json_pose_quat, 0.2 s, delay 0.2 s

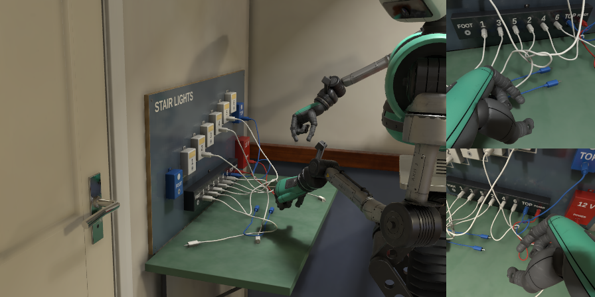R 376 -404 1017, -7 55 -83, 100 -2 -10, 15, tips 15 26 124, 15 68 126, 6 44 74, -10 40 66, -21 39 60. L 360 -130 875, 1 -60 -80, -100 -2 1, 14, tips 15 -26 124, 15 -67 126, 7 -43 74, -10 -40 66, -21 -39 60. Base. Camera 102 1349 1389, 29 -93 -23, -95 -30 1
{"right": {"position": [0.376, -0.404, 1.017], "rotation": [0.233, -0.692, -0.661, -0.172], "gripper": 0.015, "thumb": [0.015, 0.026, 0.124], "index": [0.015, 0.068, 0.126], "middle": [0.006, 0.044, 0.074], "ring": [-0.010, 0.040, 0.066], "little": [-0.021, 0.039, 0.060]}, "left": {"position": [0.360, -0.130, 0.875], "rotation": [0.222, 0.679, -0.663, 0.223], "gripper": 0.014, "thumb": [0.015, -0.026, 0.124], "index": [0.015, -0.067, 0.126], "middle": [0.007, -0.043, 0.074], "ring": [-0.010, -0.040, 0.066], "little": [-0.021, -0.039, 0.060]}, "base": [0.000, 0.000, 0.000]}

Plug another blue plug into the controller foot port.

{"right": {"position": [0.358, -0.448, 0.999], "rotation": [0.219, -0.693, -0.669, -0.154], "index": [0.015, 0.068, 0.125]}, "left": {"position": [0.373, -0.205, 0.846], "rotation": [0.224, 0.676, -0.667, 0.221], "middle": [0.006, -0.044, 0.074], "little": [-0.021, -0.039, 0.059]}}
